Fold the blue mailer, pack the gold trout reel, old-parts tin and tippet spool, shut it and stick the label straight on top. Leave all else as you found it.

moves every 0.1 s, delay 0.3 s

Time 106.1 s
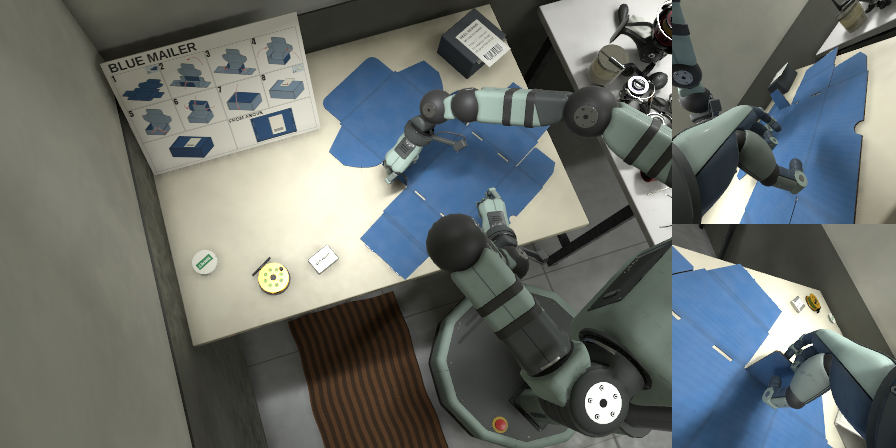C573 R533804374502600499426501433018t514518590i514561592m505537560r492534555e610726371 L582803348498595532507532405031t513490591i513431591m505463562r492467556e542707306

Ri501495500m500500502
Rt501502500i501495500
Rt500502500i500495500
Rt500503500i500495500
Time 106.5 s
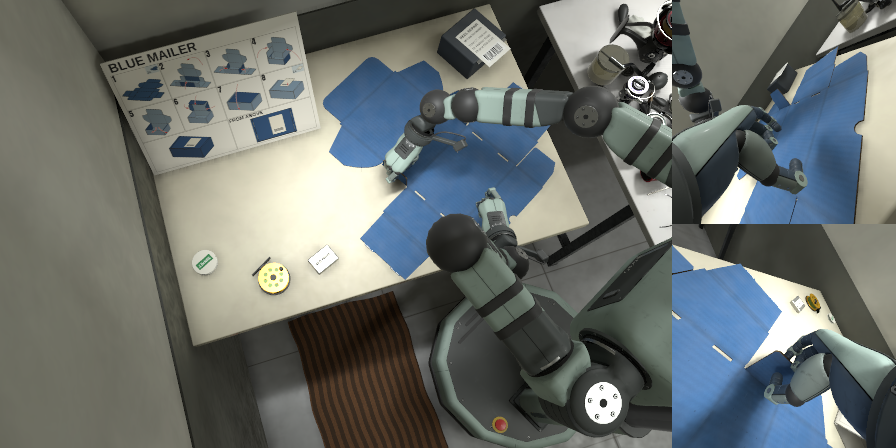C573 R533804374502600500426501433010t514523590i515555591m505537560r492534555e610726371 L582803348498595532507532405031t513490591i513431591m505463562r492467556e542707306

Rt500503500i501495500
Rt500503500i500501500
Rt500503500
Rt500504500
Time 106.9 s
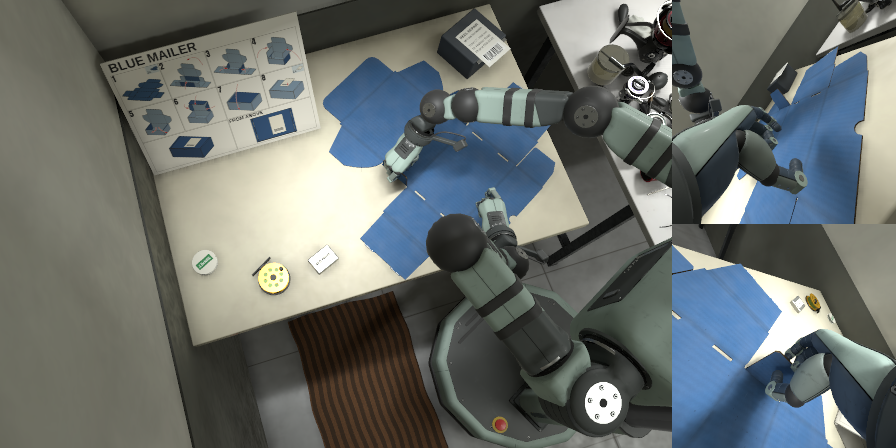C573 R533804374502600500426501433005t515526590i515550592m506536560r492534555e610726371 L582803349498595532507532405031t513490591i513431591m505463562r492467556e542707306

Rt500504500
Rt500504500
Rt500504500
Rt500503500
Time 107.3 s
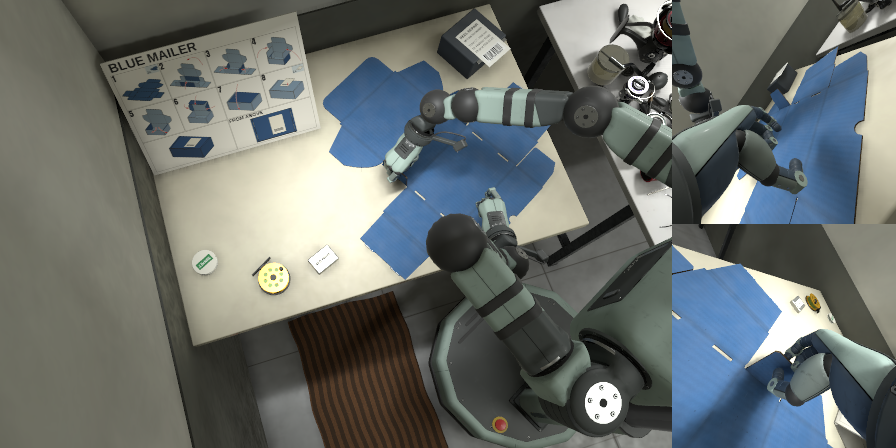C573 R533804374502600500425501433002t515529591i515551592m506536560r492534555e610726371 L582803349498595532507532405031t513490591i513431591m505463562r492467556e542707306

Rt500503500
Rt500503500
Rt500500499i500498499
Rt500503498i501494498m500500501r500500499
Rt501506496i502491496m500500499r500500497
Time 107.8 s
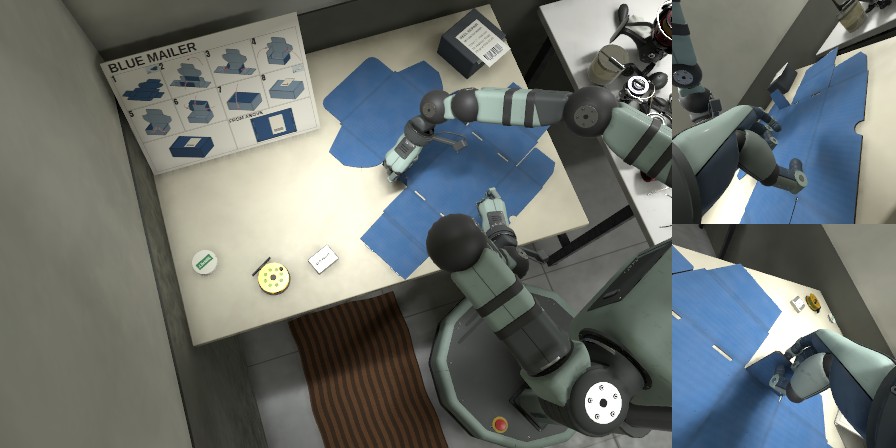C573 R533804374502600500426501433000t515534591i515551592m506536560r492534555e610726371 L582803349498595532507532405031t513490591i513431591m505463562r492467556e542707306

Rt501509494i502489494m500500498
Rm500500498r500500498
Ri502491495m500500498r500500498
Rt502509495m500500498r500500498
Rm500500498r500500498
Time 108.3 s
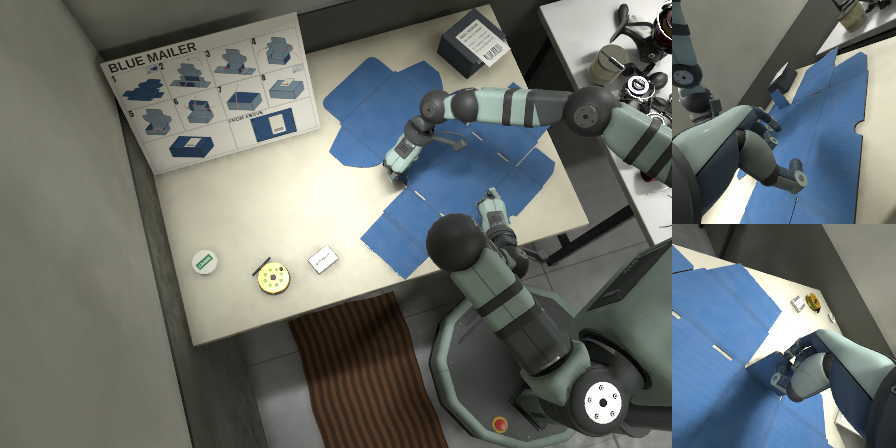C573 R533805374502600499425501433000t515536589i516548591m506536558r492534553e610726371 L582803349498595532507532405031t513490591i513431591m505463562r492467556e542707306

Rm500500498r500500498
hold
R505503494m500501498r500501498
R507503489
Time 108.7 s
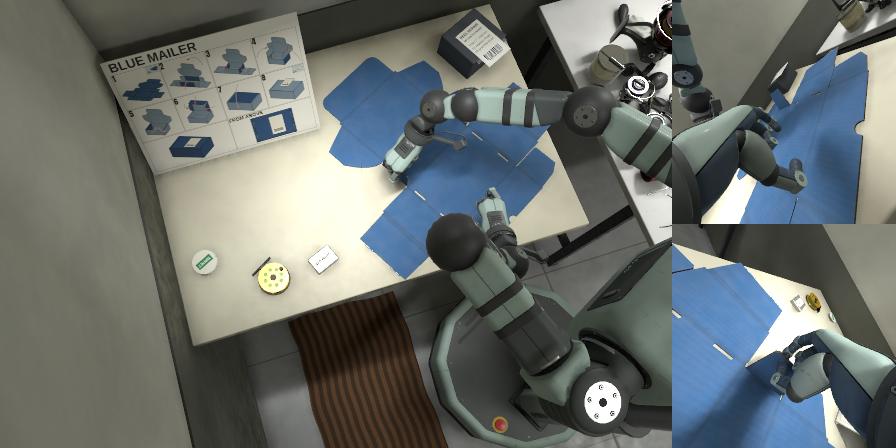C573 R533805375502600500425501433000t516536589i518548591m506537555r492534550e610726371 L582803349498595532507532405031t513490591i513431591m505463562r492467556e542707306

R509502486
R509502485
R508502486r500501499
R508501486
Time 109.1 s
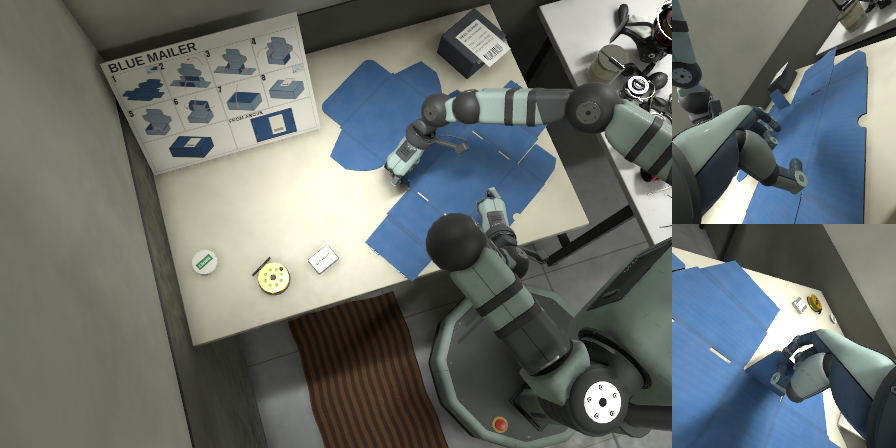C573 R534805372502600499425501434000t515536588i518548591m506538553r492535548e611725372 L582803349498595532507532405031t513490591i513431591m505463562r492467556e542707306

R508500485
R508500486
R505500490e502501502
R503500495e502505503
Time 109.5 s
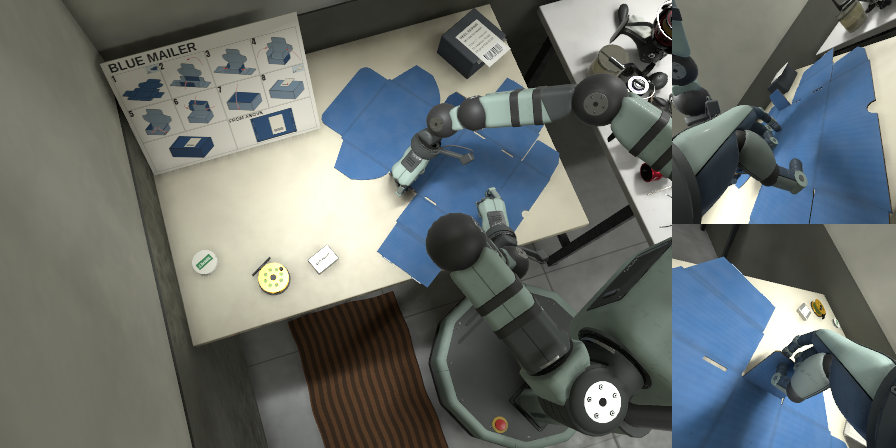C573 R536806366502600499425501433000t515536589i518548591m506538553r492536547e612721374 L582803349498595532507532405031t513490591i513431591m505463562r492467556e542707306

Re500503501
hold
hold
R501500499t502507497
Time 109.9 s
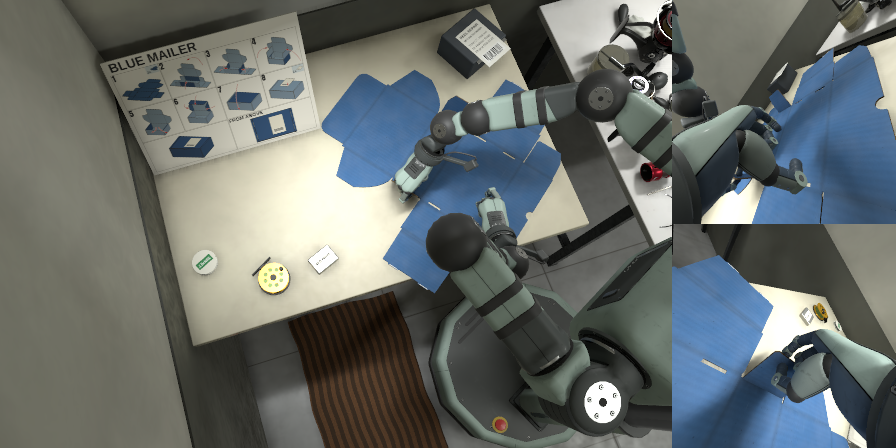C573 R538805363502600499425501434000t515536589i518548591m506538553r492536547e614719375 L582803349498595532507532405031t513490591i513431591m505463562r492467556e542707306

Rt501503499i499496498
Rt500499500i500500501
Ri500501500
Rt500499500
Rt500499500i500501499
Rt500497500i500502500
Rt500492501i500507500m500500502r500499502
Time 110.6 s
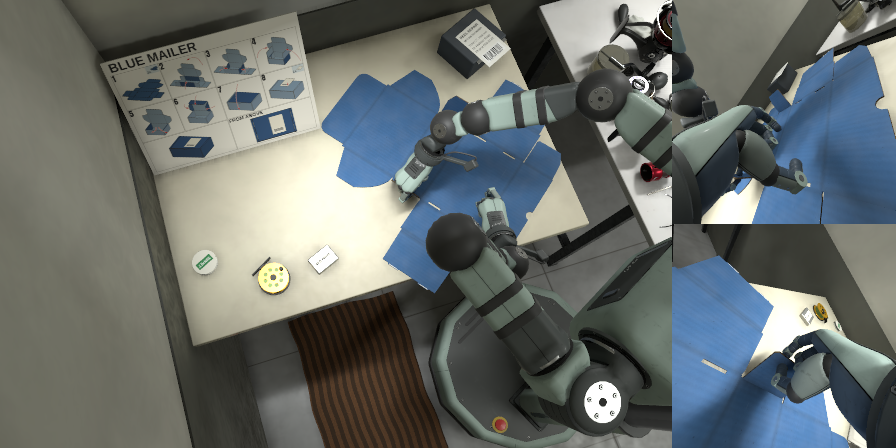C573 R538806363503600499425501433000t515535589i518549592m506538553r492536547e613719375 L582803349498595532507532405031t513490591i513431591m505463562r492467556e542707306

Rt499488502i498509500m500499505r500499504
Rt499487501i498511500m500497506r500499504
Rt499486501i497510500m500499508r500499505
Rt499488501i497511500m499501507r500499504
Rt499490501i498507500m499502507
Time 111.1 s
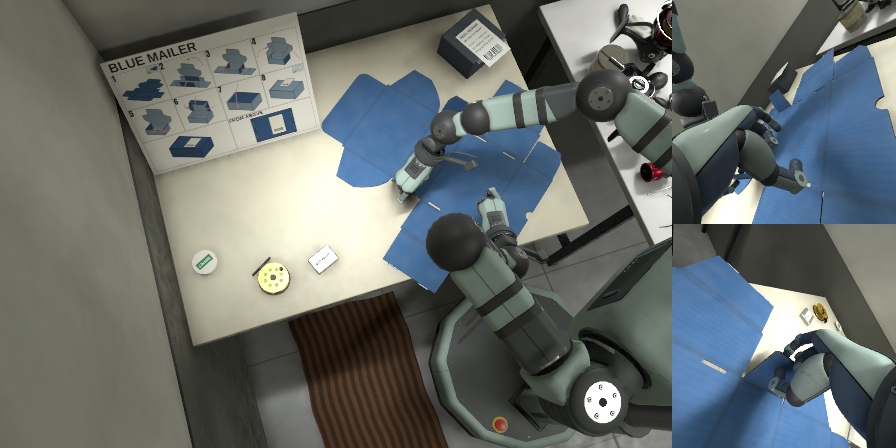C573 R538805363502600499425501433006t514528590i517556592m506537555r492535549e614719375 L582803349498595532507532405031t513490591i513431591m505463562r492467556e542707306

Rt499494500m500501505r500500502
Ri499500500
Rm500500502
hold
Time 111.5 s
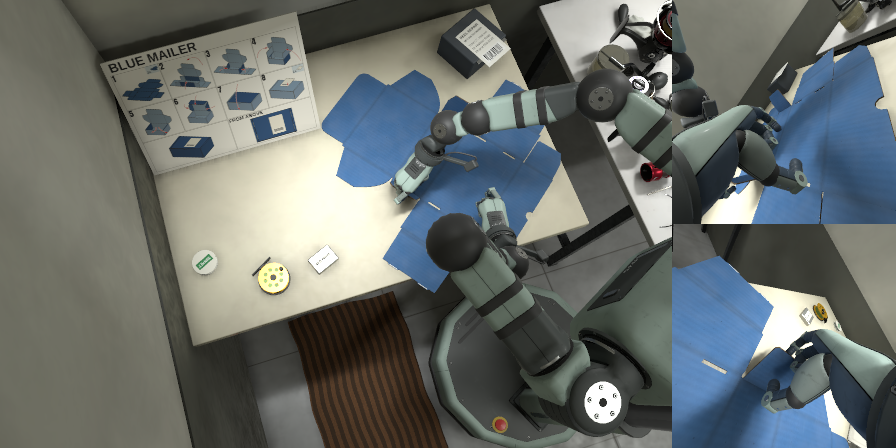C573 R538806363502600499425501433027t513513591i514569592m505537564r492534554e614719375 L582803349498595532507532405031t513490591i513431591m505463562r492467556e542707306

Rm500500497
R501498499m500500496
R501487499
R501473500m500499498
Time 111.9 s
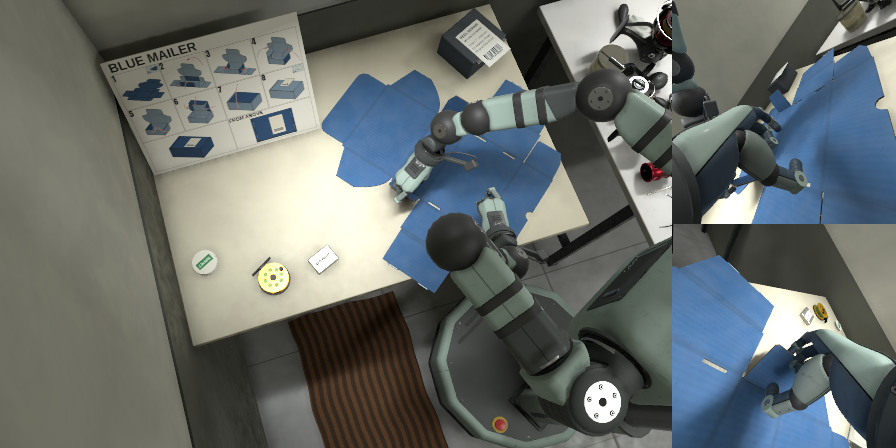C573 R538806363503600499425501434030t512510591i513569592m505537567r492534555e614719375 L582803349498595532507532405031t513490591i513431591m505463562r492467556e542707306

R504469506500502500500
R508475514500504501500m500500499
R515485528499507502500
R521495541499510502500
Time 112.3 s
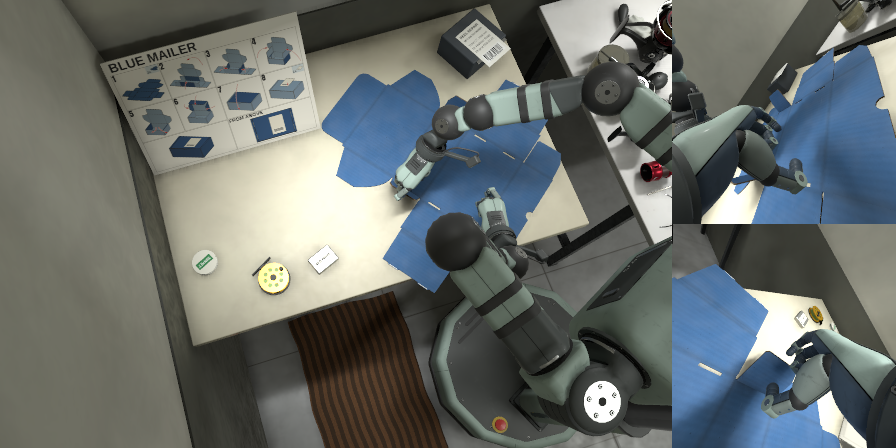C573 R538798363502600499425501434030t512510591i513569592m505537563r492534555e614715376 L581803349498595532507532405031t513490591i513431591m505463562r492467556e542707306

R524500547499512502500
R524501548499512503500e529507520
R524500548499512503500
R525501547499512503500
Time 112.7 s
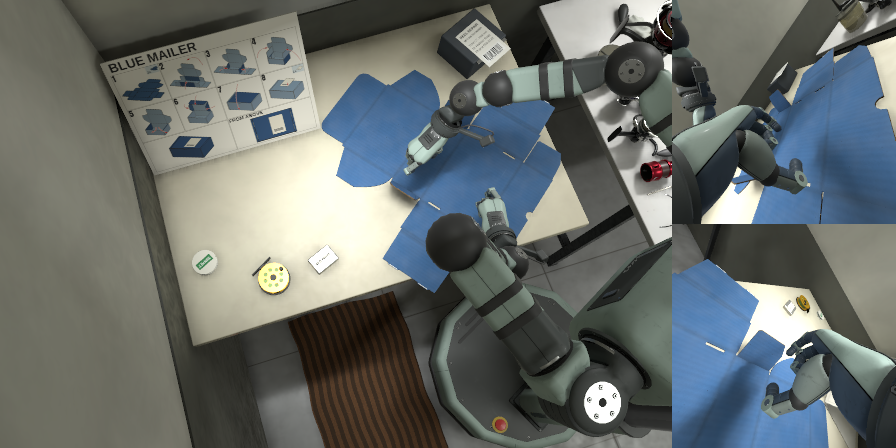C573 R545794377500600498418499443030t512510591i513569592m505537562r492534555e623710382 L582803349498595532507532405031t513490591i513431591m505463562r492467556e542707306

R524500547500512503500
R524501547500512502500
R522503546499511502500
R521506545499510502500
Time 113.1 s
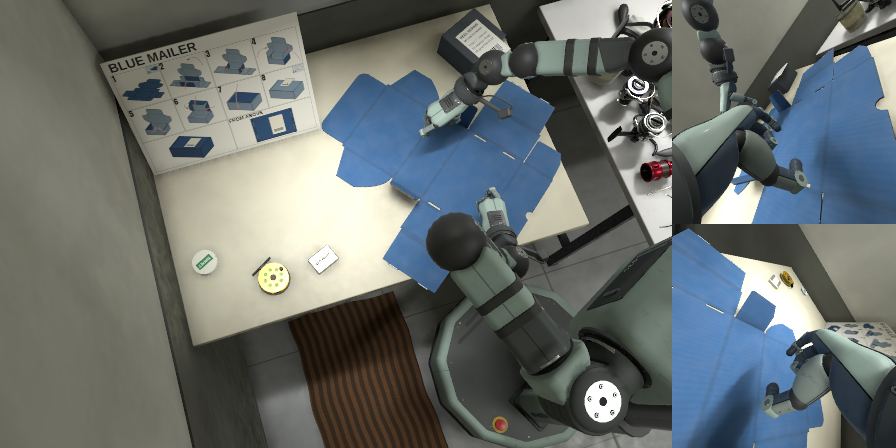C573 R555794398495600497409494459030t512510591i513569592m505537562r492534555e636712390 L582803349498595532507532405031t513490591i513431591m505463562r492467556e542707306

R516511541500507502500
R511517537
R507524527
R504527516
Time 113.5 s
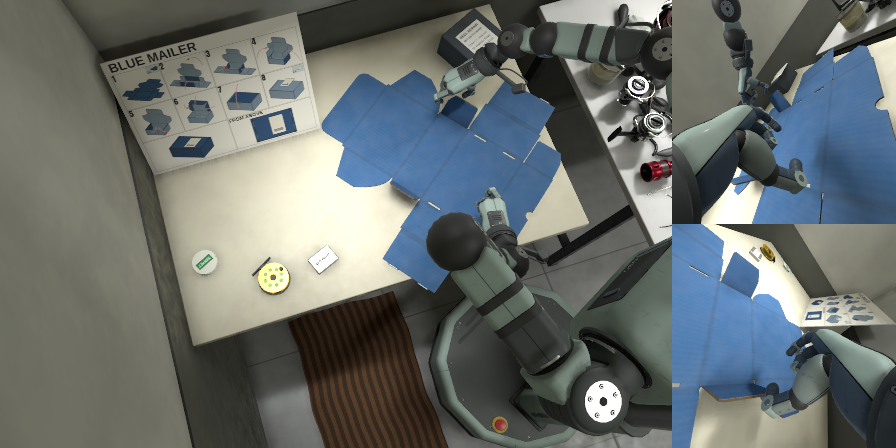C573 R564796419491600497404491474030t512510591i513569592m505537562r492534555e644716393 L582803349498595532507532405031t513490591i513431591m505463562r492467556e542707306

R503530506500500500500
R503530499
R506520495
R510508492
